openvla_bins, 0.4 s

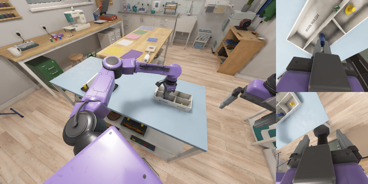R 368 77 331, 0 67 75, 71 52 -47, 94. L 205 20 678, 0 67 74, 15 73 -66, 12. Base. Head 45 48. Camera 597, 0 -67 -75

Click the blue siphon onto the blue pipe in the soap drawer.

128 128 128 128 128 128 255 128 133 134 128 128 128 0 128 128 128 128 128
